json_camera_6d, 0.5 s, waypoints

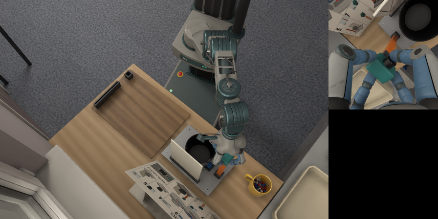R 226 172 1108, 6 61 79, 70 -60 40, 43, tips 0 -29 157, 29 0 157, 0 33 157, -30 0 157. Base. Camera 1405, -5 -41 -91
{"arm": {"position": [0.226, 0.172, 1.108], "rotation": [-0.716, -0.527, 0.457, 0.695, -0.596, 0.402], "gripper": 0.043, "thumb": [0.000, -0.029, 0.157], "index": [0.029, 0.000, 0.157], "middle": [0.000, 0.033, 0.157], "ring": [-0.030, 0.000, 0.157]}, "base": [0.000, 0.000, 0.000]}

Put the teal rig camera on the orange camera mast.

{"arm": {"position": [0.227, 0.179, 1.126], "rotation": [-0.716, -0.528, 0.457, 0.695, -0.596, 0.402], "gripper": 0.028, "thumb": [0.000, -0.016, 0.152], "index": [0.006, 0.001, 0.146], "middle": [0.001, 0.009, 0.146], "ring": [-0.009, 0.001, 0.147]}, "base": [0.000, 0.000, 0.000]}
